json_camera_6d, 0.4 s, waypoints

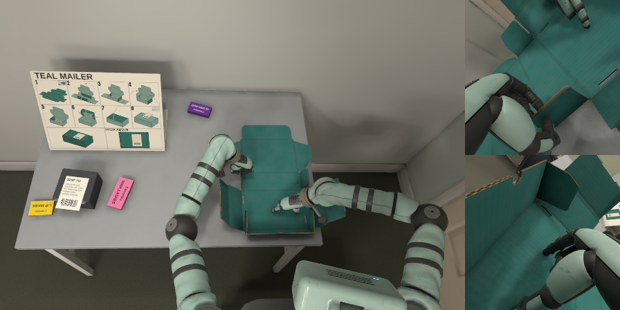R 184 201 1253, -8 47 88, -100 -8 -4, 52, tips 13 -5 105, 13 83 105, 5 36 62. L 30 65 1280, -17 47 86, -98 0 -20, 3, tips 15 -27 90, 16 -48 92, 5 -37 62. Base. Camera 1974, 7 -47 -88
{"right": {"position": [0.184, 0.201, 1.253], "rotation": [-0.052, 0.878, -0.476, -0.996, -0.082, -0.042], "gripper": 0.052, "thumb": [0.013, -0.005, 0.105], "index": [0.013, 0.083, 0.105], "middle": [0.005, 0.036, 0.062]}, "left": {"position": [0.030, 0.065, 1.280], "rotation": [0.092, 0.881, -0.464, -0.981, 0.000, -0.195], "gripper": 0.003, "thumb": [0.015, -0.027, 0.090], "index": [0.016, -0.048, 0.092], "middle": [0.005, -0.037, 0.062]}, "base": [0.000, 0.000, 0.000]}

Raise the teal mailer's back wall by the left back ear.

{"right": {"position": [0.184, 0.204, 1.259], "rotation": [-0.051, 0.877, -0.478, -0.995, -0.084, -0.049], "gripper": 0.037, "thumb": [0.014, 0.000, 0.105], "index": [0.013, 0.083, 0.105], "middle": [0.005, 0.037, 0.063]}, "left": {"position": [0.030, 0.065, 1.281], "rotation": [0.083, 0.881, -0.466, -0.981, -0.008, -0.191], "gripper": 0.001, "thumb": [0.015, -0.032, 0.090], "index": [0.016, -0.043, 0.092], "middle": [0.005, -0.037, 0.061]}, "base": [0.000, 0.000, 0.000]}
